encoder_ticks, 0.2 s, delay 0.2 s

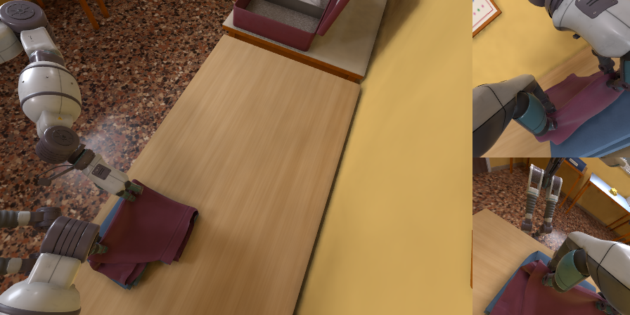R joints 116 46 -91 116 109 -83 -79, 559 -112 920, 20 -13 -97, -82 52 -24, 3, tips 26 39 155, 30 63 155, 9 62 155. L joints 108 51 -91 129 34 -55 61, 654 30 920, 21 -13 -97, -82 52 -25, 3, tips 18 -39 154, 30 -63 155, 3 -62 155. Torso joints 406. Base. Camera 926 -213 1699, 11 39 -91, 99 -15 5
3366,2567,1014,3364,3286,1102,1150,3,26,39,155,30,63,155,9,62,155,3275,2629,1013,3515,2439,1424,2747,3,18,-39,154,30,-63,155,3,-62,155,406,0,0,2048

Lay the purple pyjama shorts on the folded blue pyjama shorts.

3355,2567,998,3376,3282,1130,1152,0,26,82,136,28,36,142,7,50,148,3258,2639,1006,3525,2429,1419,2744,0,26,-81,137,28,-36,142,7,-49,147,405,0,0,2048
